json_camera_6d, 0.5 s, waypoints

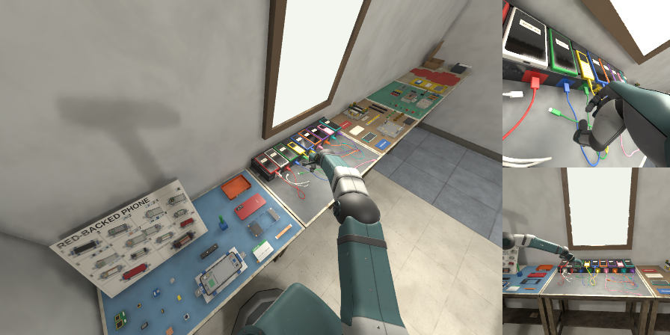R 345 0 975, 7 64 76, 11 -76 63, 9, tips 18 29 107, 18 64 108, 6 43 74. Base. Head 52 50. Camera 825, 0 -64 -77
{"arm": {"position": [0.345, 0.000, 0.975], "rotation": [-0.991, -0.042, 0.123, 0.111, -0.765, 0.635], "gripper": 0.009, "thumb": [0.018, 0.029, 0.107], "index": [0.018, 0.064, 0.108], "middle": [0.006, 0.043, 0.074]}, "base": [0.000, 0.000, 0.000], "head": [0.908, 0.873]}

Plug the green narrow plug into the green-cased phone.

{"arm": {"position": [0.339, 0.007, 0.996], "rotation": [-0.860, 0.490, 0.140, -0.327, -0.742, 0.586], "gripper": 0.010, "thumb": [0.018, 0.029, 0.107], "index": [0.018, 0.064, 0.108], "middle": [0.006, 0.043, 0.075]}, "base": [0.000, 0.000, 0.000], "head": [0.908, 0.873]}
